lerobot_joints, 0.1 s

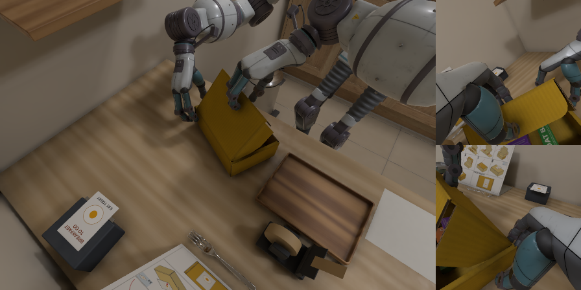R joints 45 27 -22 98 61 -70 -2, 702 -95 836, -18 38 -91, 83 55 7, 62, tips 22 17 154, 30 100 155, 6 100 155. L joints 95 43 -95 130 18 -81 94, 627 34 957, 25 -8 -96, -97 3 -25, 40, tips 22 -26 153, 30 -85 154, 6 -87 154. Torso joints 489. Base. Camera 901 369 1381, -28 -48 -84, -86 50 0
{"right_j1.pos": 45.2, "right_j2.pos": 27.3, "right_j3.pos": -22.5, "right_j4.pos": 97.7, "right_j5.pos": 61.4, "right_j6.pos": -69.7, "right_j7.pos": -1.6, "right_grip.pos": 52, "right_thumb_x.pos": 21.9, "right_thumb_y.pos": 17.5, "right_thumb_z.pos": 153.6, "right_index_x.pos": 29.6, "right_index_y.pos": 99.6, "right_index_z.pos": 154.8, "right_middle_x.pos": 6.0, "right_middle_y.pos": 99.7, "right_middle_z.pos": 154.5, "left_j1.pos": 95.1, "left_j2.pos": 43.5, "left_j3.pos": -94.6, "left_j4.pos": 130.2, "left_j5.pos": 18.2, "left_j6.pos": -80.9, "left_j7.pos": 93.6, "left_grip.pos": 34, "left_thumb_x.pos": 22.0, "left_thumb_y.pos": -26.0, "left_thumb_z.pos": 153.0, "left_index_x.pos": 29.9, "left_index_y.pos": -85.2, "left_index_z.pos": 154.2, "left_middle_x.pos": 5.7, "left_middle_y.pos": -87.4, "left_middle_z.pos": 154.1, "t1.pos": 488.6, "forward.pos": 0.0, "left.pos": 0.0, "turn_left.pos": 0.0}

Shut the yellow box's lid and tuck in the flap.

{"right_j1.pos": 45.3, "right_j2.pos": 27.3, "right_j3.pos": -22.5, "right_j4.pos": 97.7, "right_j5.pos": 61.4, "right_j6.pos": -69.7, "right_j7.pos": -1.6, "right_grip.pos": 52, "right_thumb_x.pos": 21.7, "right_thumb_y.pos": 17.2, "right_thumb_z.pos": 153.6, "right_index_x.pos": 30.3, "right_index_y.pos": 100.2, "right_index_z.pos": 154.8, "right_middle_x.pos": 5.9, "right_middle_y.pos": 98.9, "right_middle_z.pos": 154.2, "left_j1.pos": 93.7, "left_j2.pos": 41.5, "left_j3.pos": -97.6, "left_j4.pos": 131.2, "left_j5.pos": 9.7, "left_j6.pos": -86.4, "left_j7.pos": 94.8, "left_grip.pos": 20, "left_thumb_x.pos": 21.9, "left_thumb_y.pos": -30.2, "left_thumb_z.pos": 152.8, "left_index_x.pos": 30.0, "left_index_y.pos": -81.2, "left_index_z.pos": 154.2, "left_middle_x.pos": 5.8, "left_middle_y.pos": -85.5, "left_middle_z.pos": 154.1, "t1.pos": 488.0, "forward.pos": 0.0, "left.pos": -0.1, "turn_left.pos": 0.0}
